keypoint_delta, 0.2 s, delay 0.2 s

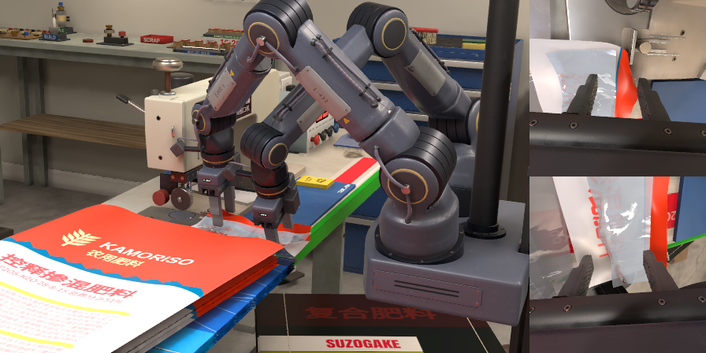R 45 557 1530, 17 90 40, 36 -43 83, 61. L -73 550 1638, 8 98 20, 38 -22 90, 48. Base. Camera 586, 1 28 96, 100 -2 0

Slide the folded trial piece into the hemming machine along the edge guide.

R500503501499501496502497503 L501502502503498505500502497 B500500500
